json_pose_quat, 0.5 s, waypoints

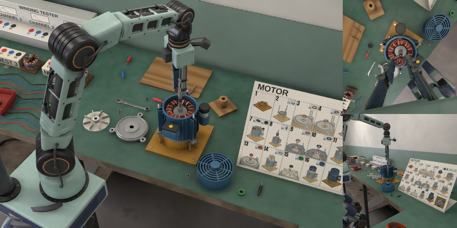R 445 -166 258, 0 0 -100, -60 -80 0, 30. Camera -557 -752 1358, 58 36 -73, 51 -86 -2
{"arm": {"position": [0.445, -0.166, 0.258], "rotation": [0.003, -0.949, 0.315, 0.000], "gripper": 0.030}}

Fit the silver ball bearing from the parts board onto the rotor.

{"arm": {"position": [0.443, -0.167, 0.249], "rotation": [0.000, -0.949, 0.315, 0.001], "gripper": 0.020}}
